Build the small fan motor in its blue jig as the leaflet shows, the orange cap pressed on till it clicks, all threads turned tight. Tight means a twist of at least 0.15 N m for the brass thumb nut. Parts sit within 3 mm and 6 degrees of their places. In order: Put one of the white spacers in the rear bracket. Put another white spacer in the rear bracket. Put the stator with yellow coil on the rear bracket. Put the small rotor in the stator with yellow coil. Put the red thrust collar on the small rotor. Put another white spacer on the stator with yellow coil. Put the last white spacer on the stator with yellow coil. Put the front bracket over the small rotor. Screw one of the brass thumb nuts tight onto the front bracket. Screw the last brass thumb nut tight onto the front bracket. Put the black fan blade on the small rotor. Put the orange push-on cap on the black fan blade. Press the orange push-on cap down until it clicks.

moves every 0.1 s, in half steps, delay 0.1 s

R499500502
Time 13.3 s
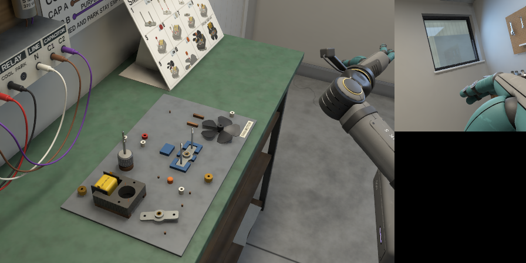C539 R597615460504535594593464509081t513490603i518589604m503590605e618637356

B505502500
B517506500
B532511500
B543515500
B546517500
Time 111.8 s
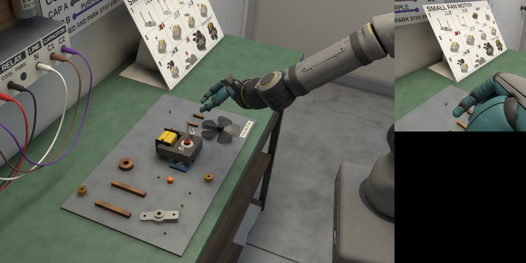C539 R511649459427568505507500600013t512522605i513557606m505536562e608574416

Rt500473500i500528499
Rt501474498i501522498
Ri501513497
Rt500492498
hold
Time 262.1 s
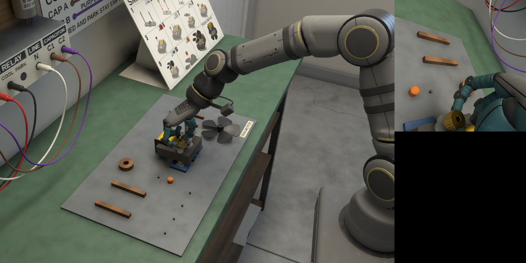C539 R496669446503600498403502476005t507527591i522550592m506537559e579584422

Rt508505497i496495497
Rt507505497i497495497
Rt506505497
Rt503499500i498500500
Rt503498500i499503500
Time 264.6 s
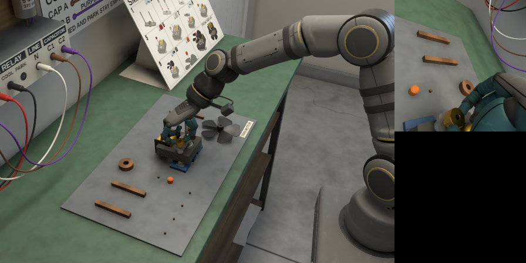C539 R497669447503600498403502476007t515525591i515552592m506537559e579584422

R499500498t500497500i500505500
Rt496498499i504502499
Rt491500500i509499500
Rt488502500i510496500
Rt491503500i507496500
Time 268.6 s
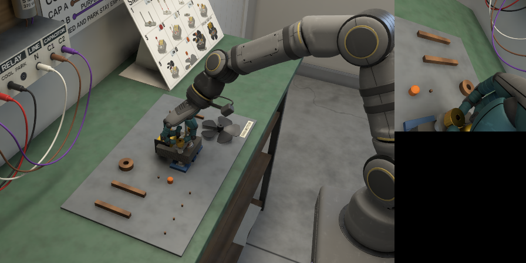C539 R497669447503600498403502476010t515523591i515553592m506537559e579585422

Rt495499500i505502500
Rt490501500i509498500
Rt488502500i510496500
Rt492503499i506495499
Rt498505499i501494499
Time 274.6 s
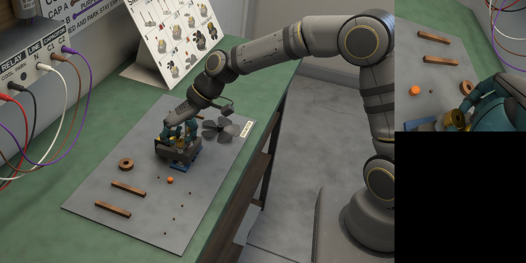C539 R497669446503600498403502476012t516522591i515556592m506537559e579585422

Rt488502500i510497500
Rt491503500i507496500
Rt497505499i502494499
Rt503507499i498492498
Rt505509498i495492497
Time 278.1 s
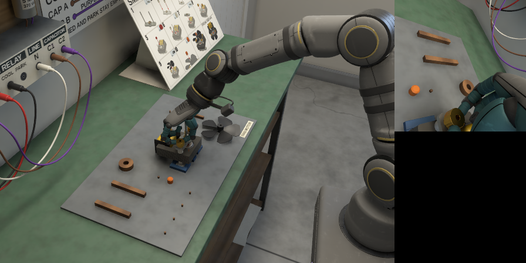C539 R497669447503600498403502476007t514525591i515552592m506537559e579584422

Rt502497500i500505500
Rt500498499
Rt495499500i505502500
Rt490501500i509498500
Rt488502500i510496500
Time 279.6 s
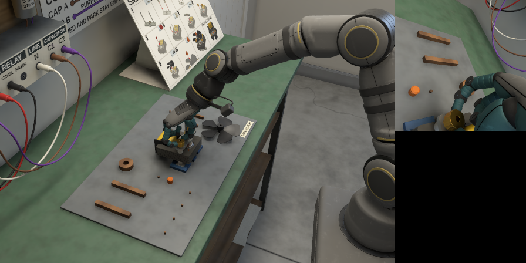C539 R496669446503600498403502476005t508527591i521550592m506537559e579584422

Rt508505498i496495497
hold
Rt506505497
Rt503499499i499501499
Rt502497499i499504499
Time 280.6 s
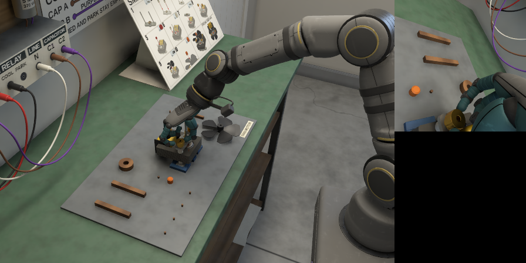C539 R497669446503600498403502476012t511522590i520556592m506537559e579584422

Rt496504500i503495500
Rt501507499i498493498
Rt505508499i496492498
Rt506506499i496493498
Ri496495498
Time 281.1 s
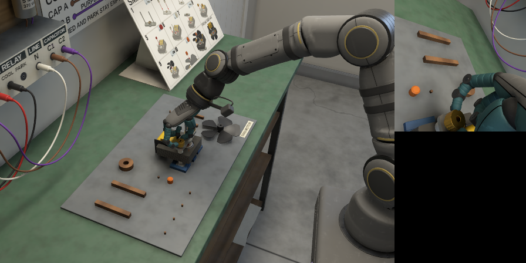C539 R496669446503600498403502476003t506528590i524549591m506537559e579584422

Rt505503499
Rt506503498i495496497
Rt507503498i495496497
Rt508504498i495496497
Rt508504498i496495497
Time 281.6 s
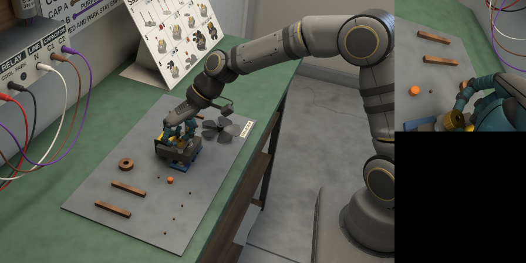C539 R496669447503600498403502476006t509526591i520551592m506537559e579584422

hold
Rt506505497i498494497
Rt503499500i498500500
Rt503498500i499503500
Rt502497500i500505500
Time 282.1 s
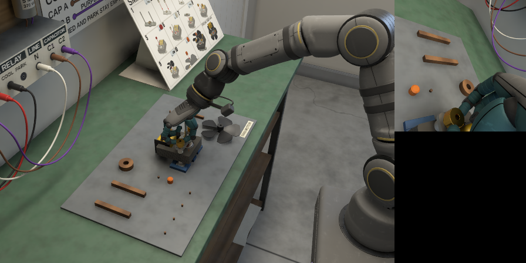C539 R497669447503600498403502476008t515524591i515552592m506537559e579585422

Rt499498499i502504499
Rt494499499i506501499
Rt489501500i509498500
Rt488502500i509496500
Rt493504500i505495500
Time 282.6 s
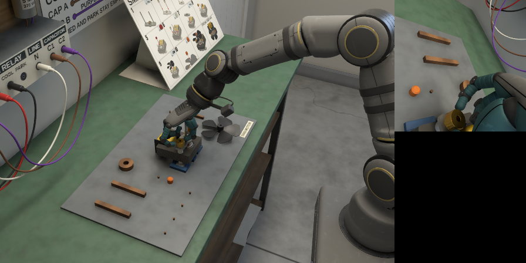C539 R497669446503600498403502476011t508522591i522555591m506537559e579584422

Rt499506499i500494499
Rt504508499i496492498
Rt506508499i496493498
Rt505504499
Rt505503499i496495498
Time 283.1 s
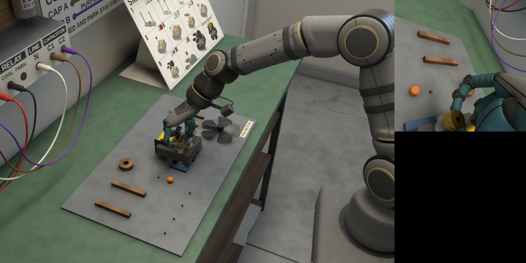C539 R496669446503600498403502476002t506528591i524549592m506537559e579584422

R500502500t506503498
Rt507503498i495496497
Rt507503498i495496497
Rt508504498i495496497
Rt508505498
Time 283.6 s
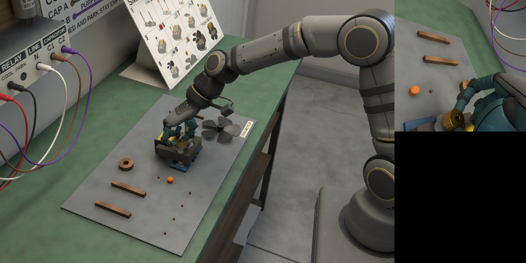C539 R497669447503600498403502476006t509526591i519551592m506537559e579585422

hold
Ri499494498
Rt503499499i499502500
Rt503497499i499505500
Rt501497500
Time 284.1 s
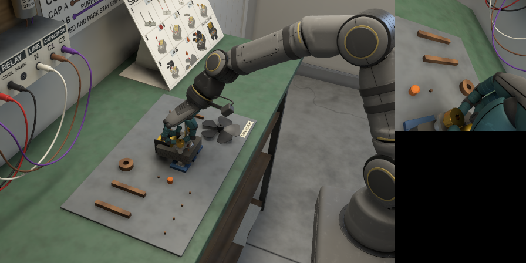C539 R497669447503600498403502476008t514524591i515552592m506537559e579585422

Rt497498500i504503500
Rt491500500i508499500
Rt488502500i510496500
Rt491503500
Rt497505499i502495499
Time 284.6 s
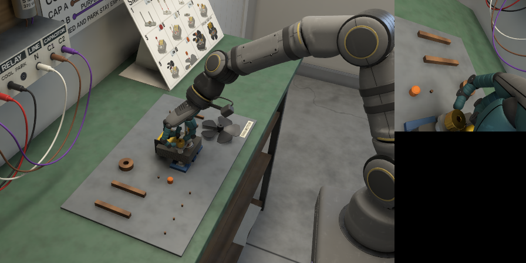C539 R496669446503600498403502476010t506523591i524554592m506537559e579585422

Rt503507499i498493498
Rt505508499i496492498
Rt505505499
Rt505504499i496495498
hold
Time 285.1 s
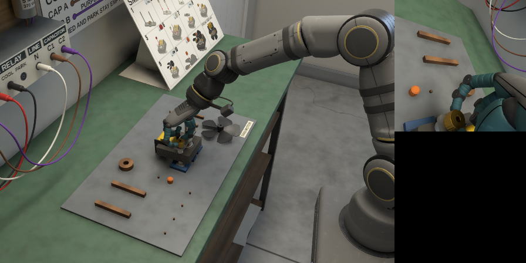C539 R496669446503600498403502476003t506528591i524549592m506537559e579585422

Rt506503498i495496497
Rt507503498i495496497
Rt508504498i495496497
Rt508505498
Rt507505497i497494497
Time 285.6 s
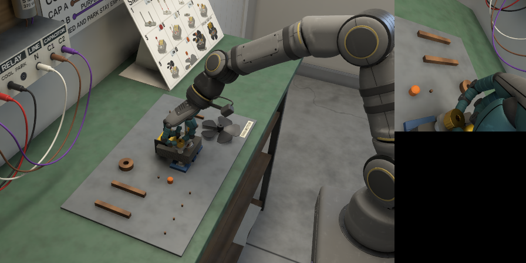C539 R497669447503600498403502476006t510526591i518551592m506537559e579585422

hold
Rt503499499i498501500
Rt503498499i500504500
Rt502497500i500505500
Rt498498500i502503500
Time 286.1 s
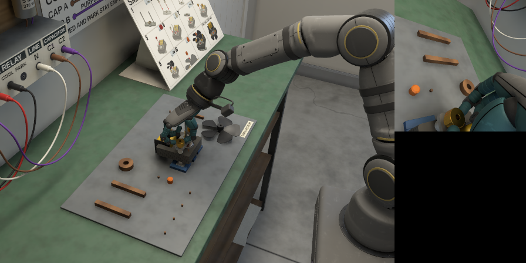C539 R497669447503600498403502476010t515523590i515554592m506537559e579585422

Rt493500500i507501500
Rt489502500i510497500
Rt489503500i509496500
Rt494504500i504495500
Rt501506499i499494498
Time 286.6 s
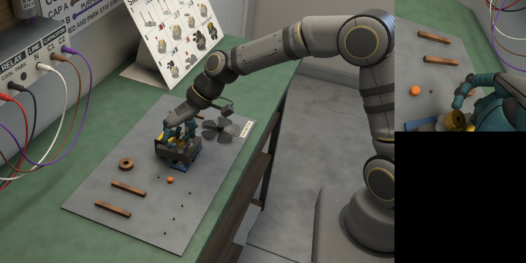C539 R496669446503600498403502476009t504524591i525553592m506537559e579585422

Rt505508499i496492498
Rt506506499i496493498
Ri496495498
Rt505504498
Rt506503498i495496497
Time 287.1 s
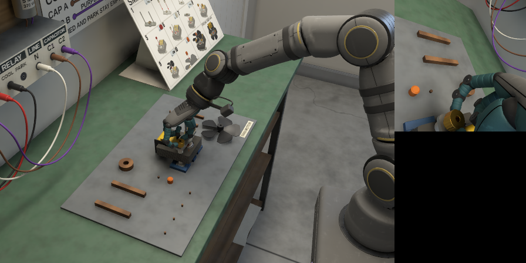C539 R496669446503600498403502476003t506528591i523549592m506537559e579585422

Rt507503498
Rt508504498i495496497
Rt508505497i496495497
Rt507505497i496495497
Rt506505497
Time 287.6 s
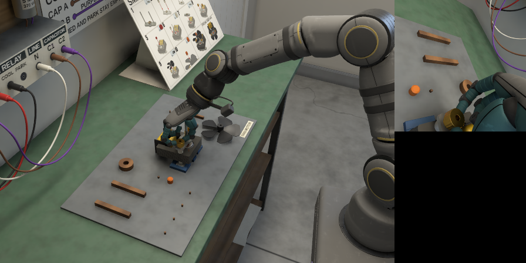C539 R497669447503600498403502476007t512525591i517551592m506537559e579585422

Rt504499500i499500500
Rt503498499i500503500
Rt502497499i499505500
Rt500498499i501504499
Rt495499500i505502500
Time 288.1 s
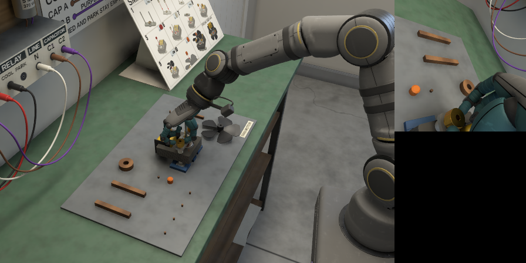C539 R497669447503600498403502476010t515523591i515554592m506537559e579585422

Rt490501500i509499500
Rt488502500i510496500
Rt492503500i506495500
Rt498505499i501494499
Rt504508499i497492498
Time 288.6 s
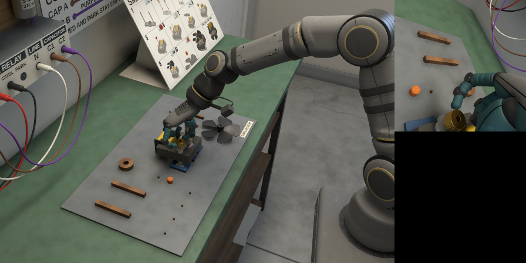C539 R496669446503600498403502476008t503524590i525552592m506537559e579585422

Rt506508499i496492498
Rt505505499i496494498
Rt505504499i496495498
Rt506503498
Ri495496497
Rt508503498i495496497
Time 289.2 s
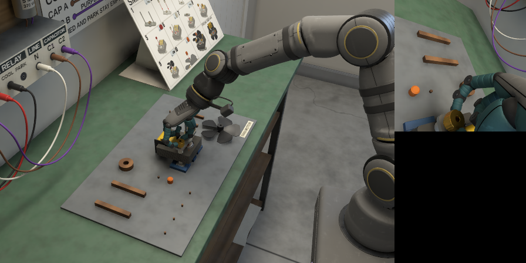C539 R496669446503600498403502476003t506528590i523549592m506537559e579585422

Rt508504498i495496497
Rt508505498i496495497
Rt507505497
hold
Rt503499500i499502500
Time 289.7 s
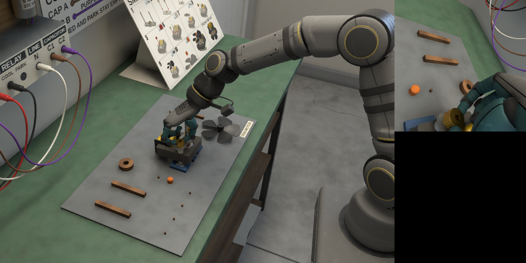C539 R497669447503600498403502476007t512525591i516551592m506537559e579585422

Rt502497500i499505500
hold
Rt497498500i503503500
Rt492500500i508500500
Rt489502500i511497500
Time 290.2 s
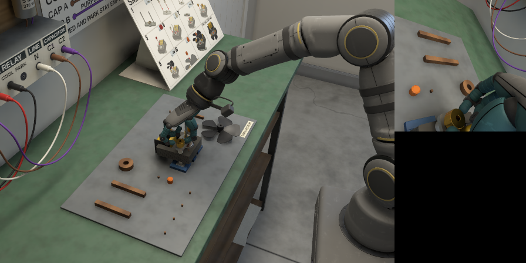C539 R497669446503600498403502476012t515522591i515556592m506537559e579585422

Rt491503500i508496500
Rt496504499i503494499
Rt502507498i498493498
Rt505508498i496492497
Rt505506499i496494498
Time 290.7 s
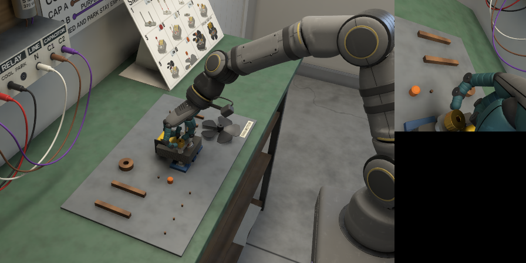C539 R496669446503600498403502476007t504525591i525551591m506537559e579585422

Rt505504499
Ri495495498
Rt506503498
Rt507503498i495496497
Rt508504498i496496497
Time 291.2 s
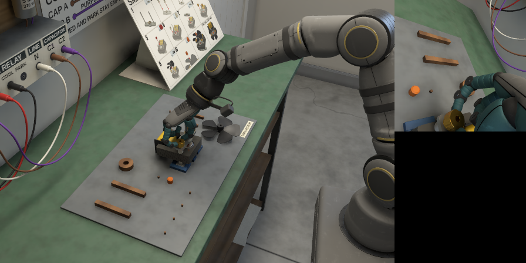C539 R496669446503600498403502476004t506527591i522550592m506537559e579585422

Rt508505498i496495497
Ri497495497
Rt506505497
Rt503499500i498500500
Rt503498499i498504500
